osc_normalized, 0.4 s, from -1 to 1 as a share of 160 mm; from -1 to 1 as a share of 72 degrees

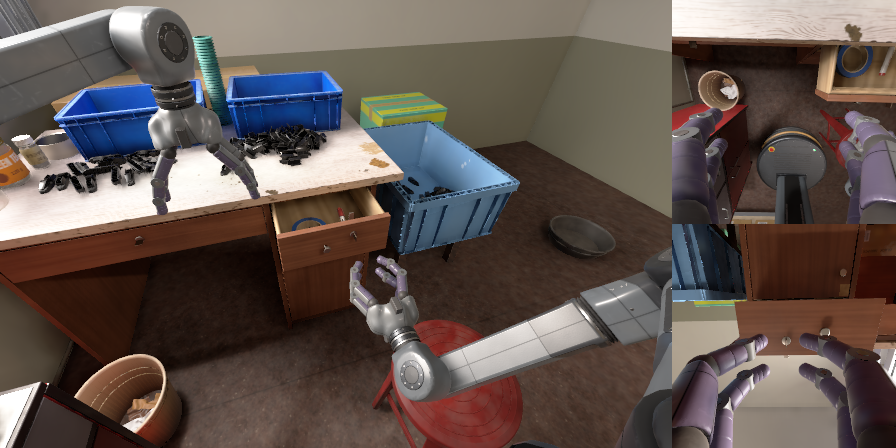R 552 -245 60, 100 -2 0, 2 100 0, 40, tips 22 -30 176, 22 29 176, -22 29 176, -22 -29 176. L 664 81 288, 0 0 -100, 0 -100 0, 151, tips 22 88 176, 22 -88 176, -22 -88 176, -22 88 176. Camera 131 -25 622, 72 -22 -66, -29 -96 0

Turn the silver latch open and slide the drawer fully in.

[0.305, 0.009, -0.008, 0.000, -0.001, 0.007, 0.65, 0.000, 0.045, 0.000, 0.000, -0.045, -0.001, 0.000, -0.045, -0.001, 0.000, 0.045, -0.001, 0.000, 0.000, 0.000, 0.000, 0.000, 0.000, -1.00, 0.000, 0.000, 0.000, 0.000, 0.000, 0.000, 0.000, 0.000, 0.000, 0.000, 0.000, 0.000]
